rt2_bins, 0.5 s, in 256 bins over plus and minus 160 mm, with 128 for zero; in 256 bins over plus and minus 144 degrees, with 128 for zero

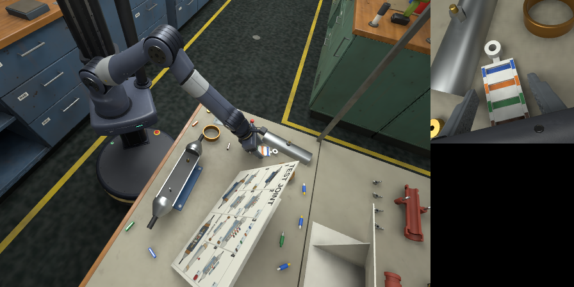R 473 566 19, 30 59 -75, 89 -45 0, 68. Base. Camera 849 149 785, -50 26 -83, 35 93 8

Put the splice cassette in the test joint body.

0 128 128 128 128 128 128 148 128 128 128
